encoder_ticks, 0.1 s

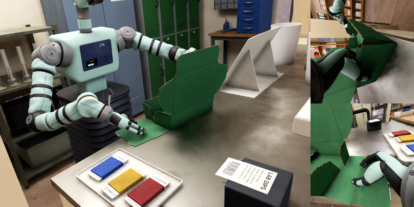R joints 26 35 -10 104 68 -69 81, 551 -173 22, 13 79 -60, 96 -26 -13, 46, tips 13 11 105, 17 67 105, 5 70 105. L joints 56 46 -40 86 99 -58 -60, 614 124 52, 63 -10 -77, 11 99 -4, 40, tips 13 -14 104, 16 -69 105, 4 -64 105. Torso joints 265. Base. Camera 1175 -693 456, -65 65 -39, 73 68 -9
2345,2443,1930,3234,2826,1265,2974,46,13,11,105,17,67,105,5,70,105,2688,2566,1593,3021,3175,1393,1367,40,13,-14,104,16,-69,105,4,-64,105,265,0,0,2048

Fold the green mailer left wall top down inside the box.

2344,2439,1926,3225,2824,1268,2968,49,13,9,105,17,70,105,4,70,105,2695,2553,1601,2986,3226,1371,1311,41,12,-14,104,16,-69,105,4,-65,105,265,0,0,2048
